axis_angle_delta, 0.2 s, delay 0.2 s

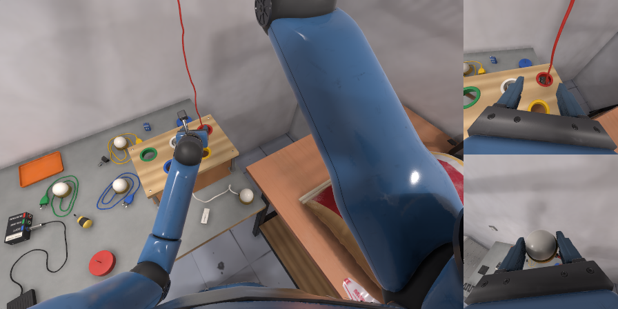R 754 51 1752, 65 61 -45, 69 -73 0, 61. L 657 46 1112, 85 -5 -53, -5 -100 0, 66. Base. Head -8 55. Camera 102 -10 1733, 57 -8 -82, -14 -99 0

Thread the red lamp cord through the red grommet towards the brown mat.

right position: 0.0 -0.1 0.1; rotation: 0.45 -0.89 0.02 0.1; gripper: 5.2
left position: 5.4 -1.5 2.5; gripper: 6.0
base: 0.0 0.0 0.0
head: 0.0 -0.1
